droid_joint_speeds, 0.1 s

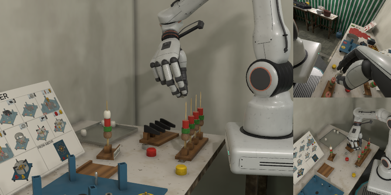R joints 38 2 119 -118 -107 100, 337 -107 246, -29 8 -95, 29 96 0, 17, tips 21 47 177, 34 84 178, 9 85 178, -14 58 87, -30 57 79. Torso joints 530. Base. Camera 278 1291 522, 13 -97 -21, -99 -13 0

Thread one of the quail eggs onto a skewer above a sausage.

[-0.05, 0.01, 0.01, 0.00, -0.05, 0.04, 0.99, 0.000, 0.000, 0.000, 0.000, 0.000, 0.000, 0.000, 0.000, 0.000, 0.000, 0.000, 0.000, 0.000, 0.000, 0.000, 0.000, 0.000, 0.000, 0.00]
